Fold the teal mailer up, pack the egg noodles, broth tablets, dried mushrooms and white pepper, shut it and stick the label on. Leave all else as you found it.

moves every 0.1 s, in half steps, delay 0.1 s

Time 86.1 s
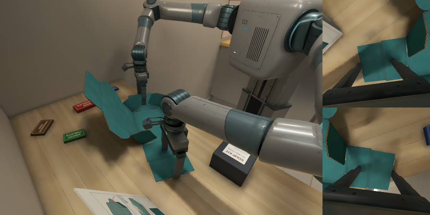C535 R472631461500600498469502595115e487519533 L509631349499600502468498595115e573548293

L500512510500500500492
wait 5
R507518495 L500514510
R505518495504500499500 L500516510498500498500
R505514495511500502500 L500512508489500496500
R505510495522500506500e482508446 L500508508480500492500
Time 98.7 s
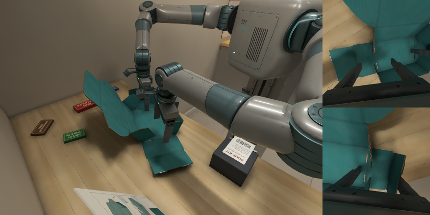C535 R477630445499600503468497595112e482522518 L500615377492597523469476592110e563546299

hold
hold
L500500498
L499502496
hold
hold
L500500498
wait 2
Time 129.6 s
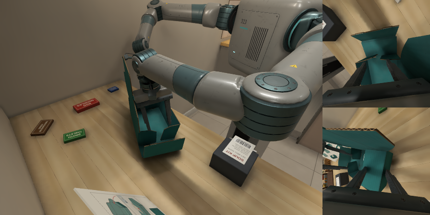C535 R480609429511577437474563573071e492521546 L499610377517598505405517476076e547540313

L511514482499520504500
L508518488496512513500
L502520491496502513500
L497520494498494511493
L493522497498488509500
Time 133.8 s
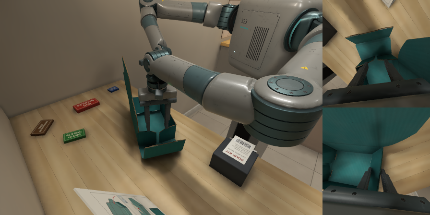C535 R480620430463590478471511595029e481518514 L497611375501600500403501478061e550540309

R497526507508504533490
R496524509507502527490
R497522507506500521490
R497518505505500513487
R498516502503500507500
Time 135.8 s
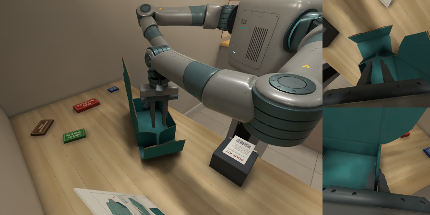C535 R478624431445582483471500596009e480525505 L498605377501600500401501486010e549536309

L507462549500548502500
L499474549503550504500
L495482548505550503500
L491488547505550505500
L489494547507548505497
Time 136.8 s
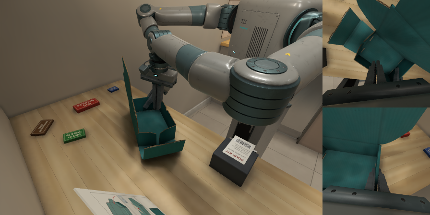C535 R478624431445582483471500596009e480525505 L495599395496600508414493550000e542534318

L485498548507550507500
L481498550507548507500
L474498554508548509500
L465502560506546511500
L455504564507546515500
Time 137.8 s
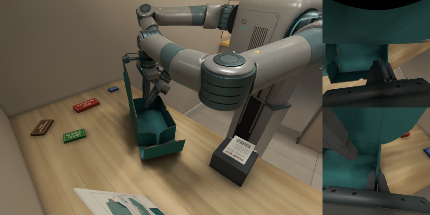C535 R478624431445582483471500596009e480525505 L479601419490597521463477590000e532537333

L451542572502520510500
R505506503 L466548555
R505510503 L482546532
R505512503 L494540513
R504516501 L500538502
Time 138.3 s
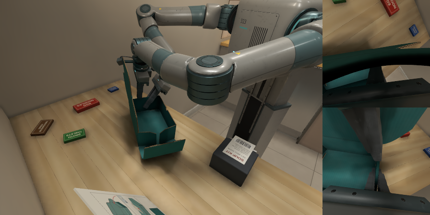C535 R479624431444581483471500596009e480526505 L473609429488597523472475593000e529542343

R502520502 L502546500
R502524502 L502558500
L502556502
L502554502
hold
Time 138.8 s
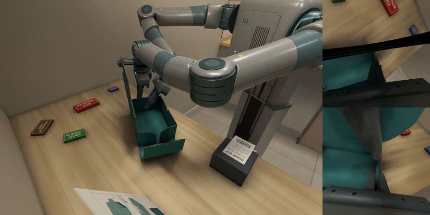C535 R479626431445582483471501596010e480527506 L473610429487596524473473592000e529544343

hold
hold
hold
L509512494499500494500
R498508500 L517474483500502490531
L534448455498502488500
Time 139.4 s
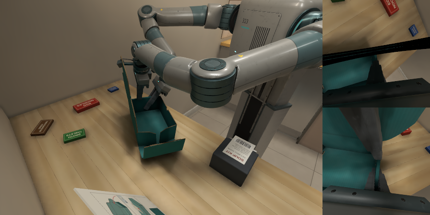C535 R479627431445582483471501596010e480528505 L473610428489596525472473592000e529544342

L549428426495502493540
L561420401495500497531
L566432388494500499539
L565448380495500497500
L559462373495500497513
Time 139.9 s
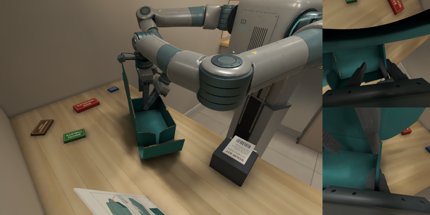C535 R479627431445582483471500596010e480528505 L482598413492597523472476593079e536535326

L557476369
L554488366498500498514
L551494364
L551498362498500498513
L549500362
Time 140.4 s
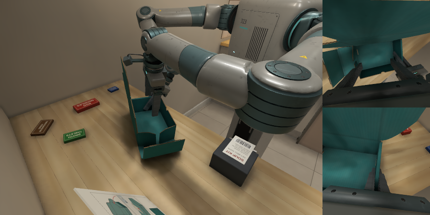C535 R479627431446582483471500596010e480528505 L492595387493598521472478593119e552534306

L548504367498500498508
L543516382
L535532406
L522560447
L509586484e512538498
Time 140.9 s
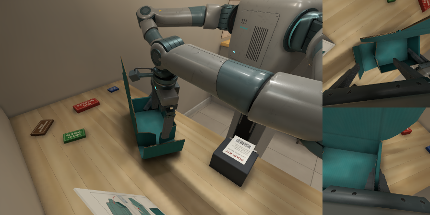C535 R479627431446582483471500596010e480528505 L500597364493598520472478593128e568536293

L500606510
L496614521
L494616523
L494610523
L497580517
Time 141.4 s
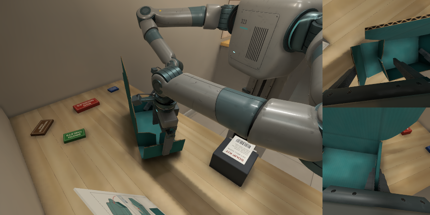C535 R479627431446582483471500596010e480528505 L499618365494598520471479594128e567546296

L500546512
hold
hold
hold
hold
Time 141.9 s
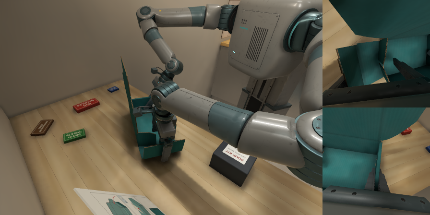C535 R479627431446582483471500596010e480528505 L499626367494598520472479594128e567550298

L497496505
L494494509500500498500
hold
L496492509
L495474515
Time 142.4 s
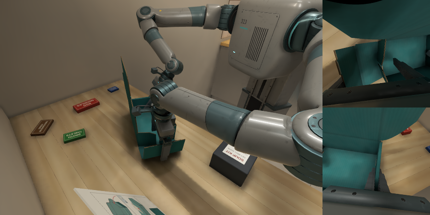C535 R479627431446582483471500596010e480528505 L498626368495598520471479594128e565549299

L493454526502500502500
L491434536513502506500
L490428543526502507500
L490428545537500511500
L490432543543500514500
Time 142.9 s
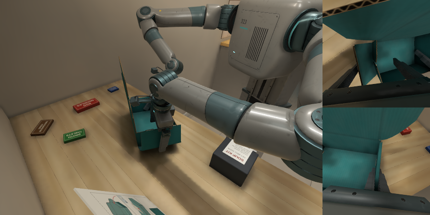C535 R479627431445582483471500596010e480528505 L496615374492595530473469591128e566547298

L491438538548500515500
L492444534550500515500
L493450530550500515500
L493458526548500515500
L496470519543500514500
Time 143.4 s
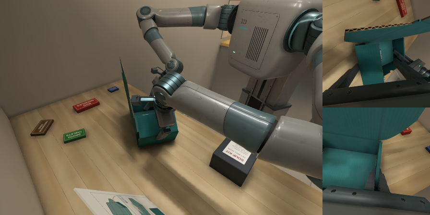C535 R479627431445582483471500596010e480528505 L494605380483580558477440577128e576552293

L496480513537498511492
L500496502526498507500e531528494
L503508493515500505477
L506518487507500503500
L507524482502500502478
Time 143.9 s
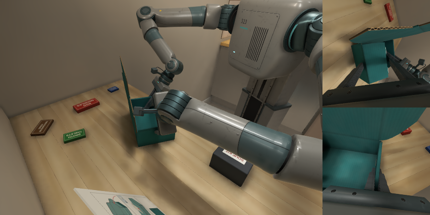C535 R479627431445582483471500596010e480528505 L494604380479568570481427565099e582557291

L507528482498500498500
L508526486493500497482
L507526493480500494500
L504524501468500492496
L501522504457498490500
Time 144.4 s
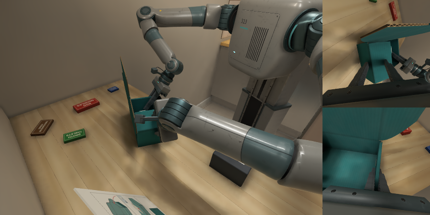C535 R479627431445582484471500596010e480528505 L495609377481574565479432570055e582557291

L501522504451496491500
L500522502451494497500
L500522502450492503496
L500526500453488509500
L500526500454488515497
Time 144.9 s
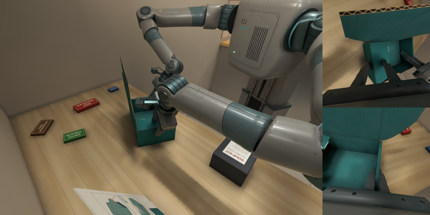C535 R479627431445582483471500596010e480528505 L495614378480591537474458587051e571550295

L502528498455488521500
L501528496456490525493
L503528493458490526500e466510527
L503528493461490528493
L504524491462492527500
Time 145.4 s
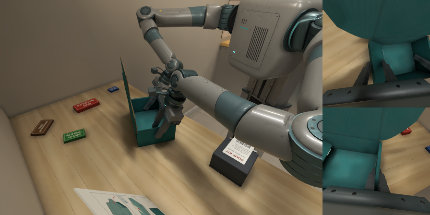C535 R479627431445582483471500596010e480528505 L495619376464593508472481594035e565551299

L504524491464494527489
L506520489468496524500
L506520491474498521490
L506520489477498517490
L504520491482500514490
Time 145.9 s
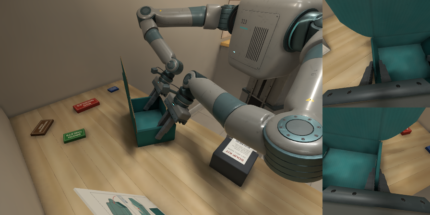C535 R479627431445582483471500596010e480528505 L496622375448585488471496596019e561556304

L505516493487500507491
L503514495494500503493
L504512497498500498500
hold
hold
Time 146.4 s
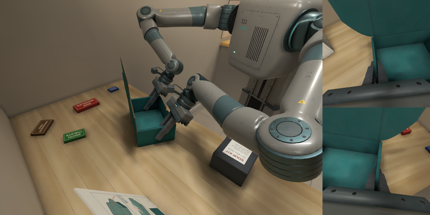C535 R479627431445582483471500596010e480528505 L496623374444581483471500596010e560558305

hold
hold
hold
hold
hold
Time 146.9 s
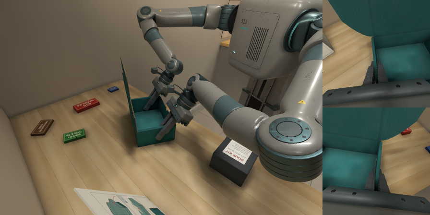C535 R479627431445582483471500596010e480528505 L496623374444581483471500596009e560558305

hold
hold
hold
hold
hold
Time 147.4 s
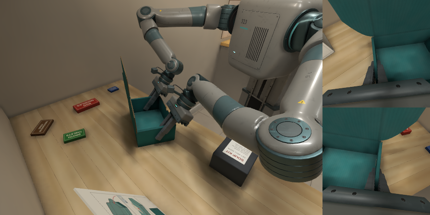C535 R479627431445582483471500596010e480528505 L496623374444581483471500596009e560558305

R502494500500500500516
R502486500500500500535
R502480498e499482496
R504470499500500498500e498470498
R513444504504500487500
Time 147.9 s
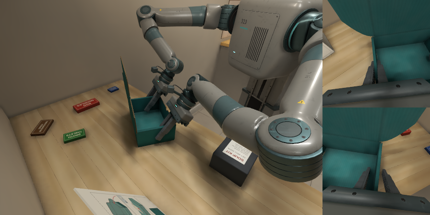C535 R479625431445582483471500596045e480526505 L496623374445582483471500596009e560558305

R522412508509500474500
R522386506512500465500
R520378498511500461491
R518394468507500462500
R520418435501500463488
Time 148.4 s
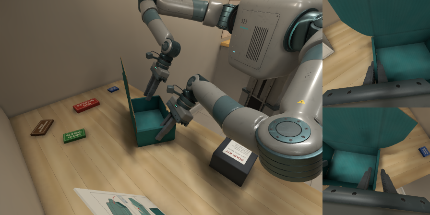C535 R482606431463592489471500596036e482505509 L496623374445582483471500596009e560558306

R524448402496498466500e504460444
R526470379492498469492
R525486365488498470500
R522494359487498472494
R520500358485498472500
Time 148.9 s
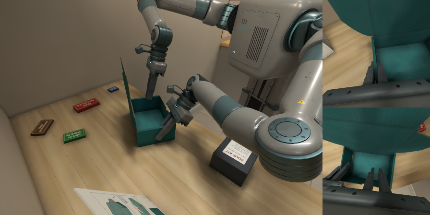C535 R486600409483597485471510595008e482502496 L496623374445582483471500596009e560558306

R515502357485496472492
R514506359485496474500e499550411
R512512361485496476500
R513526373488498482500
R510540392492498489500
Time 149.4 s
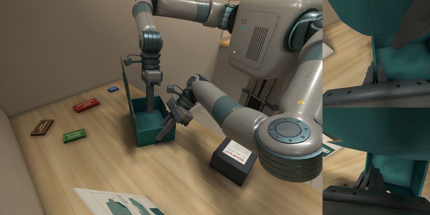C535 R489602381501597476472523593000e482511478 L496623374445582483471500596009e560558306

R509546427 L502510502
R505546460 L502512502
R501540485 L502516502
R500540498 L502518502
R498542502 L502522502
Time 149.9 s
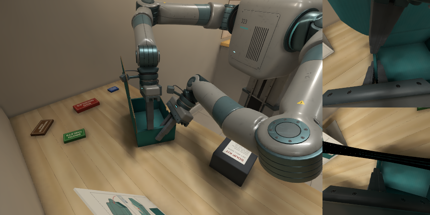C535 R490609372503597474472526593000e483518470 L496624374444581483471500596009e560558306

R498554502 L502526502
R500554502
hold
hold
hold
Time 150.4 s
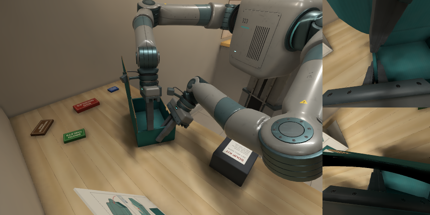C535 R490610372504596473472527592000e483520471 L497626374445582484471500596009e561559305

hold
L498512500
R501542504 L498510500
R500508512506498497500 L498508500
R503472526507496495516e498474513 L500506500
R502456565513498495500 L500502500
R503446603516498501530 L502498500500500500500
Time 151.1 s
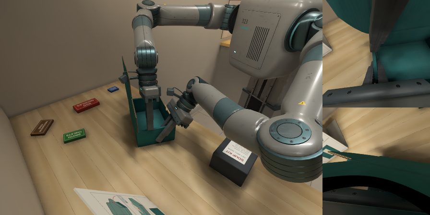C535 R490609373506597475472526593016e483518472 L496626374445582484471500596010e561559306

R505446631517500505500
R505456646520498506514 L508496499
R500466651522500506500 L519496482500494500500
R494474650521500504513e500454594 L531498459500490500500
R488480651521500504500 L542498441500484500500
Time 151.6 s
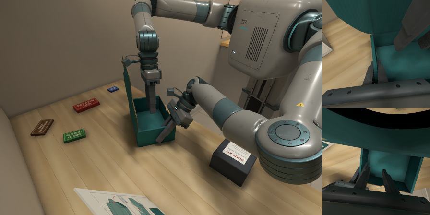C535 R490600398503599486471514595057e481507490 L498626372446582483470500595009e563559304

R482484650519500504512 L547498434500482500500
R480488650517500505500 L550498431500482500500
R479492645517500505500e510482598 L550498431500482500500
R484494607e509486570 L550498431500480500500
R492496563 L550498431500480500500
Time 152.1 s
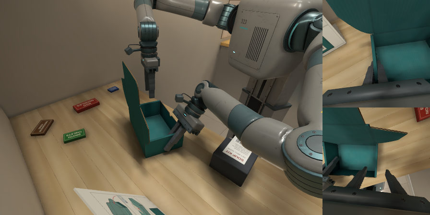C535 R486598426500600497471503596070e483501509 L507626359448582477459500591009e573558296

L552500431500480502500
L552500429500480502500
R502498502502500500500 L552500429500480500500
R496498503502498500500 L548498434500482500500
R463498507500492500500 L536498454500486500500
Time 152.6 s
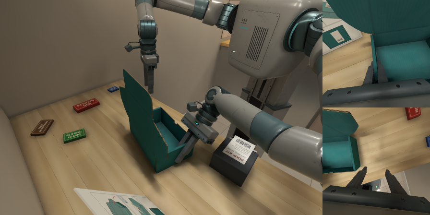C535 R485597431500600500471500596070e483501511 L516626346452582470447500585009e585556289

R427500510500484500503 L521498474500492500516
R394500512500478500500 L508494490
R381500515500474500500 L502492498498498500519
R377500515500472500500e495524495 L500488500
R377500515500472502500e496520489 L502480502500498498500
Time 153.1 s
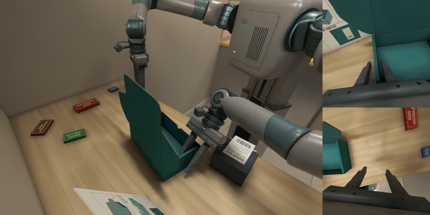C535 R469598433501600500460500592073e483505513 L519625341453582468443500582044e588555288

R376498513500472502500e494522479 L512448508508498488500
R376498513500472502503e493526473 L521410512518500474500
R376498513500472502500e491528463 L521380512522500467500
R383500514498474502500 L523372504524500465508
R414498510498480502500 L536392475526500465500
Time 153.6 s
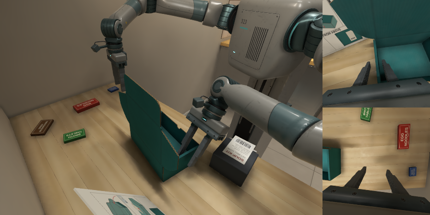C535 R444598435501600501443500582076e481509508 L521612342463589474443500582044e587543285

R452500507 L556422442526500465510
L577450414527500462500
R498496500 L591468399527500462509
L595476390528500464500
L592482395524500467500
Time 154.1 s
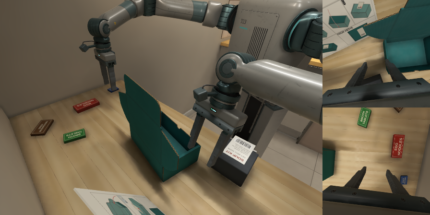C535 R436598436500600500437500578076e481510506 L533599329487599490443501582069e608532278

L567486424518500476500
R500500502 L539490458
hold
hold
L502498502500500498500
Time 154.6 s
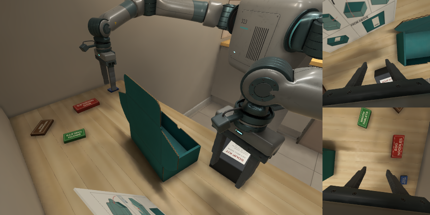C535 R436598436500600500438500578076e481510506 L543597316500600500443499582069e619530276

hold
hold
hold
R501498506 L499498504 B500500501
R502498510 L497498505 B500500502
R503498516500502500500 L493498507500502500500 B501500504
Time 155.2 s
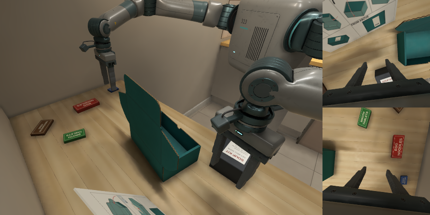C535 R436598436500600500437500578076e481510506 L544597316500600500443500582069e619530276

R502498522 L492498510 B501500506
R503498526500504500500 L488498512500504500500e474498503 B501500508
R502500532500506500500 L485498515498504500500e472494501 B501500509
R506498540 L481498518498506500500e468500502 B502500511
R505498546500506500500 L478498523500506500500e464500503 B502499512
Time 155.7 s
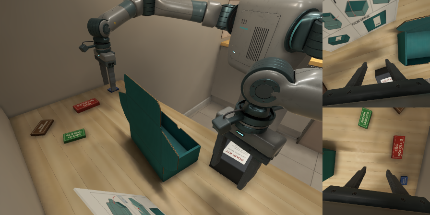C535 R436598435500600500437500578076e479510506 L544598316500600500442500582069e619529276

R505498550500506500500 L474498523500508500500 B502499514
R505498556500508500500 L472498526500508500500 B502500515
R507498560500510500500 L471498528500508500500 B503500517
R506498564500510500500 L467498529500510500500 B503500518
R507498568500510500500 L463498531500510500500 B503499519
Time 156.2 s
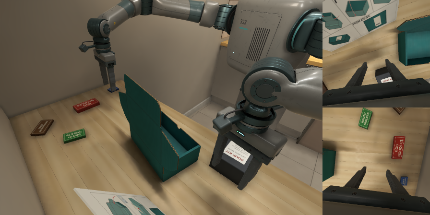C535 R436597434500600500437500577076e475509507 L545597315501600500442500582069e620530276

R506500574500510500500 L462498534500510500500 B503500520
R507498578500512500500e511496559 L460498536500510500500 B503500521
R509498580500512500500e514492564 L458498536500512500500 B503500522
R509496582500512500500 L458498538500512502500 B503499523
R510498584500512500500 L456498539500512502500 B504499524
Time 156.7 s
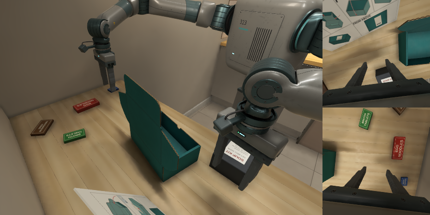C535 R436598434500600500437500577076e471508509 L545597315501600500442500581069e621531277

R509500588500512500500 L455498539498512500500 B504499524
R507500590500514500500 L451498540500514500500 B504499525
R507500590502514500500 L451498542500514500500 B503500525
R509498592502514500500 L453498542500514500500 B504500525
R511496592502514500500 L453498542500514502500 B504500525
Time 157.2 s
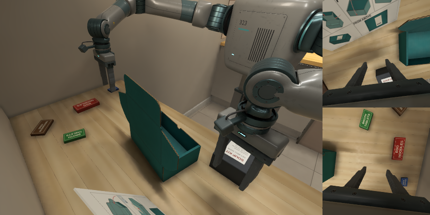C535 R435598433499600500437500577076e467509510 L545597315501600500442500581069e621532278

R511496592500514498500 L453498540500514502500 B504499525
R509498590500514498500 L451498542500514500500 B503499525
R509498590500512500500e524504573 L453498542500514500500 B504499525
R509498590500512500500 L453498542500512500500 B504500525
R508498586500512500500 L454500537500512500500 B504500524
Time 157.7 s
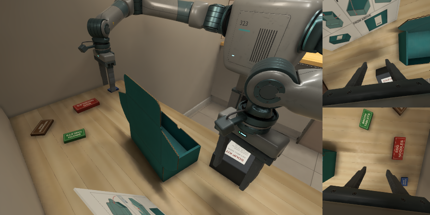C535 R435598433500600500436500577076e464510512 L545597315501600500442500581069e622533280

R510498584502514500500 L456500535500512502500 B503500523
R509498582502512500500 L458498536498512502500 B503499522
R509498580502512500500 L458498536498512502500e441496513 B503499522
R507498578500512500500 L460498536500512500500 B503499521
R508498572500512500500 L461498532500512500500 B503500520
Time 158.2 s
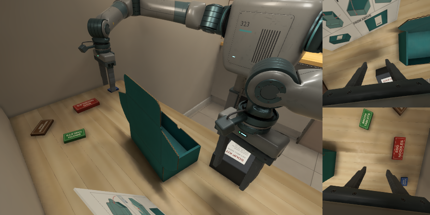C535 R436598433500600500436500577076e462513513 L545597315500600500442500581069e623533282

R509498568500510500500 L465498529500510500500 B503500518
R508498564500508500500 L466498527500510502500 B503500517
R507498560500508500500 L470498524500508502500 B502499516
R507498556500508500500 L472498524500508502500 B502499515
R507498549500508500500 L476498523500508500500 B502500513
